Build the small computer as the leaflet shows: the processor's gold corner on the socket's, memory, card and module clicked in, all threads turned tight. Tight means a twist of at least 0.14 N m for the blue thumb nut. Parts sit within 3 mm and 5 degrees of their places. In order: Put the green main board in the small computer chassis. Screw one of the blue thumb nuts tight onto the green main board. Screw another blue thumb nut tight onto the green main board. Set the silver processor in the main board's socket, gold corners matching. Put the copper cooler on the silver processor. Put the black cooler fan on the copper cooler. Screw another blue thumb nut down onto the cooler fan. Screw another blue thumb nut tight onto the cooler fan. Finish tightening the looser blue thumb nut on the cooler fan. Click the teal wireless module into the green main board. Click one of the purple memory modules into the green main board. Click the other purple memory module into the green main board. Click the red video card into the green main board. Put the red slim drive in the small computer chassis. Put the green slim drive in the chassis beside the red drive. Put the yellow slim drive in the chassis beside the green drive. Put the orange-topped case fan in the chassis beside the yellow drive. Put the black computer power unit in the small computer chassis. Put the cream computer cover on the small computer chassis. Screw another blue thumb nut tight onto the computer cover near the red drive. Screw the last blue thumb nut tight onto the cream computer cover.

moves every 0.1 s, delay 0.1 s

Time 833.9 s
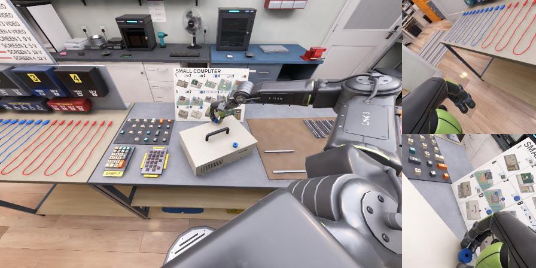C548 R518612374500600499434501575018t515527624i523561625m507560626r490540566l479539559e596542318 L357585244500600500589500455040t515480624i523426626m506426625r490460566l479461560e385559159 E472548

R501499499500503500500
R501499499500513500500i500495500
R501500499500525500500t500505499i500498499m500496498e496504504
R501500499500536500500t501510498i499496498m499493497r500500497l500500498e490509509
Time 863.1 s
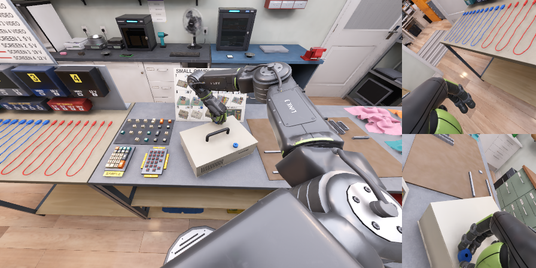C548 R519612373501600499580499440010t511532623i525556625m507559625r490540560l479539554e546545336 L357585243500600500589500455040t515480624i523426626m506426625r490460566l479461560e385559158 E472548

Rt510529488i496486494m498486493l500501498
Rt511530488r500501498
Rt512530488r500501498l500501499
R500499498500501501500l500501499
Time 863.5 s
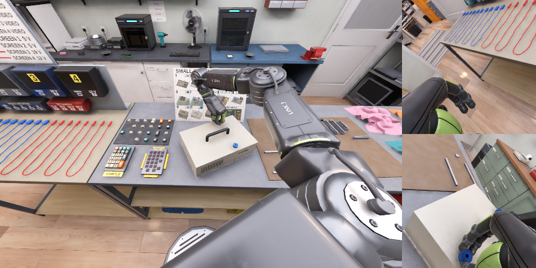C548 R519612373501600499570499429010t510531624i525556625m506558625r490541557l479540552e546545336 L357585243500600500589500455040t515480624i523426626m506426625r490460566l479461560e385559158 E472548

R500499498500508501500
R500499498500516500500
R500499498500520500500
R500499498500521500500
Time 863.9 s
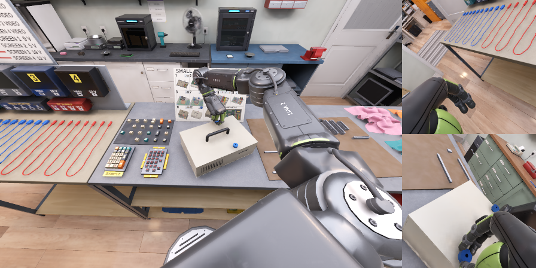C548 R519612373501600499557499418010t511531624i525556625m506558625r490542556l478541551e545547336 L357585243500600500589500455040t515480624i523426626m506426625r490460566l479461560e385559158 E472548

R500499498500513501500t512530487i496485493r499501500l500501500
hold
hold
Rt510523492i496489495m500489495
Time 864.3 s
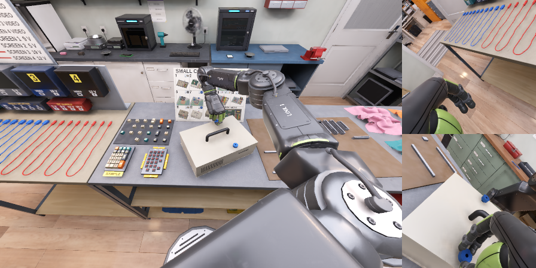C548 R519612373500600499544499410011t511531624i525556625m506558625r490543556l478542551e546548336 L357585243500600500589500455040t515480624i523426626m506426625r490460566l479461560e385559158 E472548

R500499498500499500500t504508498i498496498m500496498
Rt500499500i500501500m500501500
R500499498500497500500t500497500i500503500m499503500
R500499498500489500500t501496500i500505500m500505500
R501499499501479500500t503494500i500511500m500508500r501498503l500500502
R501499499501471500500t504495500i499511500r501497504l501498505e500490500
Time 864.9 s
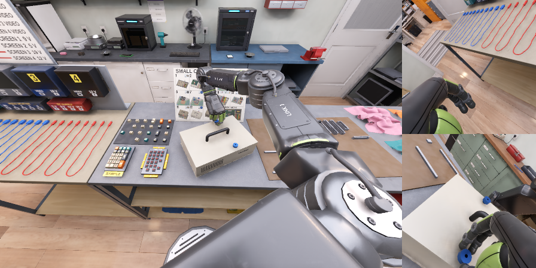C548 R519612373501600499554499416019t511527624i525560625m506563625r490543556l478542551e546547337 L357585243500600500589500455040t515480624i523426626m506426625r490460566l479461560e385559158 E472548

R502499500500465500500t503499500i499506500r500498506l501497506
R502499500500462500500l500499503
R502499500500463500500l500500502
R501499500500468500500r500500502l500500502
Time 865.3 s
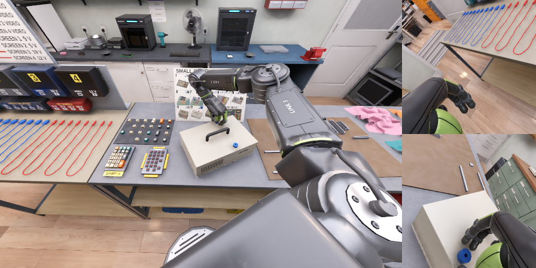C548 R519612373500600500590500455028t514525624i524569625m506568625r490540562l478540557e549542336 L357585243500600500589500455040t515480624i523426626m506426625r490460566l479461560e385559158 E472548

R501499500500474500500r500500502
R501499500500485500500r500500502
Rr500500502l501500501
hold
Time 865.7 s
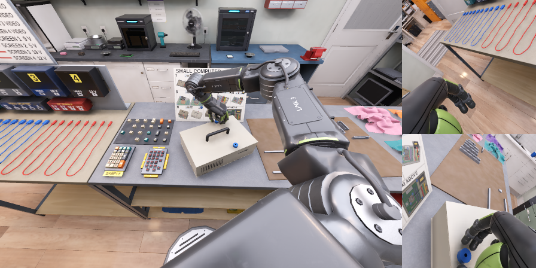C548 R519612374500600500599499486028t514525624i524568625m506568625r490540565l478540559e551540336 L357585243500600500589500455040t515480624i523426626m506426625r490460566l479461560e385559158 E472548

Rl501499501
Rt501503500i499496500m500496500
R502499499
Rt500503500i500496500m500496500
Rt500503500i500496500m500496500
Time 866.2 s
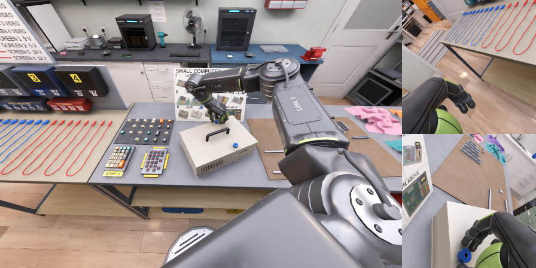C548 R519612373500600500599499486022t515527624i523565625m506564625r490540566l479539560e551540336 L357585243500600500589500455040t515480624i523426626m506426625r490460566l479461560e385559158 E472548

Ri500496500m500496500
Rt500498500i500496500m500496500
Ri500496500m500496500
Ri500498500m500496500
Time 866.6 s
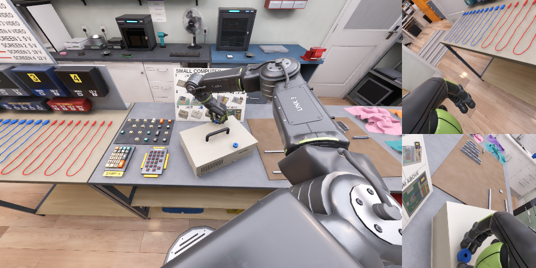C548 R519612373501600500599499486018t515528624i524561625m506560625r490540566l479539560e551540336 L357585243500600500589500455040t515480624i523426626m506426625r490460566l479461560e385559158 E472548

Ri500501500m500496500
Rt500501500i500499500m501500500
Rt501512498i499494498m500496498r500501499l500500499
Rt502523493i498488496m499490495r500500497l500500497
